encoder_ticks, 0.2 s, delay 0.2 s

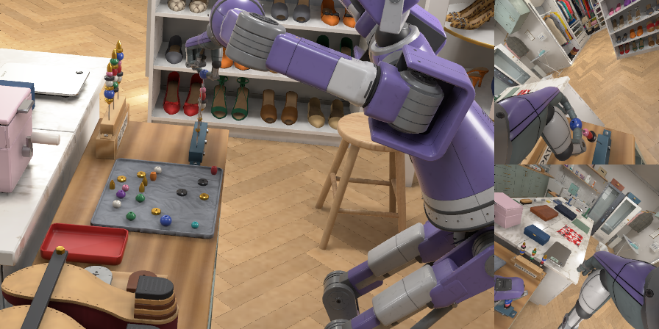R joints 151 58 -68 87 -96 104 -153, 517 -324 421, 0 0 -100, 100 0 0, 96, tips 15 -12 123, 21 106 124, 4 106 125, -13 107 122. L joints 138 1 -100 88 76 -54 53, 510 -199 155, 2 -2 -100, -73 68 -3, 9, tips 18 -30 107, 18 -63 108, 6 -45 65, -10 -42 58. Torso joints 341. Base. Camera 343 1640 879, 2 -89 -46, -99 -7 9
3762,2704,1272,3034,959,3231,312,96,15,-12,123,21,106,124,4,106,125,-13,107,122,3616,2060,910,3048,2907,1432,2656,9,18,-30,107,18,-63,108,6,-45,65,-10,-42,58,341,0,0,2048

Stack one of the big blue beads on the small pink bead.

3762,2704,1272,3034,959,3231,312,96,15,-12,123,21,106,124,4,106,125,-13,107,122,3610,2059,907,3050,2899,1435,2661,0,17,-33,105,18,-58,106,6,-45,65,-10,-42,58,341,0,0,2048
